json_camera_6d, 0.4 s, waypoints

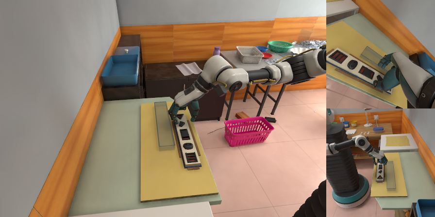R 82 42 691, 2 81 58, -100 6 -5, 48, tips 15 16 125, 24 78 125, 6 78 125, -10 40 66, -21 40 59. Base. Camera 1371, -2 -81 -58
{"arm": {"position": [0.082, 0.042, 0.691], "rotation": [0.081, 0.578, -0.812, -0.996, 0.063, -0.055], "gripper": 0.048, "thumb": [0.015, 0.016, 0.125], "index": [0.024, 0.078, 0.125], "middle": [0.006, 0.078, 0.125], "ring": [-0.010, 0.040, 0.066], "little": [-0.021, 0.040, 0.059]}, "base": [0.000, 0.000, 0.000]}

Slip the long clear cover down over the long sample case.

{"arm": {"position": [0.005, 0.025, 0.735], "rotation": [0.099, 0.577, -0.811, -0.995, 0.069, -0.072], "gripper": 0.070, "thumb": [0.015, 0.005, 0.125], "index": [0.024, 0.089, 0.125], "middle": [0.006, 0.089, 0.125], "ring": [-0.010, 0.040, 0.065], "little": [-0.021, 0.040, 0.059]}, "base": [0.000, 0.000, 0.000]}
